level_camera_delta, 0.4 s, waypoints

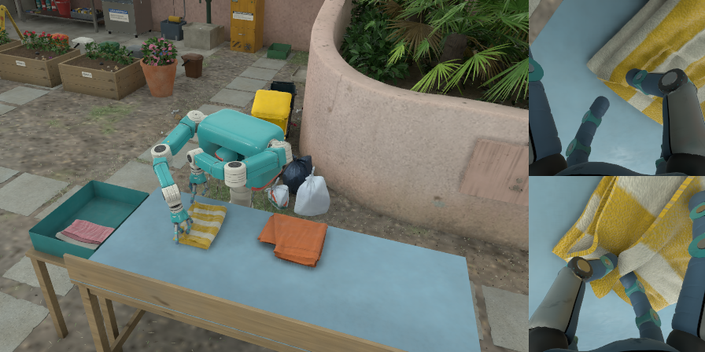R -307 1261 1449, 23 97 -6, 94 -24 -26, 4, tips 0 -8 124, 78 0 120, 0 10 124, -79 0 120. L -269 1201 1682, 3 100 0, 96 -3 -26, 27, tips 0 20 123, 93 0 111, 0 -20 123, -90 0 114. Base. Camera 2095, 3 54 84, 100 -5 0

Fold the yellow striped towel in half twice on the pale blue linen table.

R498491500500500500496t500526481i497500502m500465471r503500501 L500500500500500500499t500500500i503500497m500500500r496500497 B500500500
